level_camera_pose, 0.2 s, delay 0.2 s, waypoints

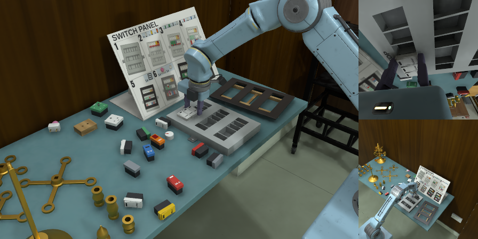R 62 611 938, -1 100 1, 73 1 -69, 43. Camera 1475, 0 57 82, 100 0 0
R515653484499600501573501431043

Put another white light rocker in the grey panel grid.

R515653484500600499573499431033
